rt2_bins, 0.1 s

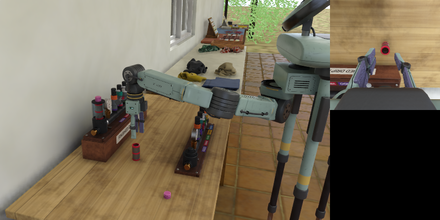R 794 116 933, -1 -1 -100, 15 99 -1, 50. Base. Camera 559 1189 1459, 10 -93 -36, -99 -12 2

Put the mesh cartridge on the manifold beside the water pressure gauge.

0 128 128 127 128 128 128 149 128 128 128
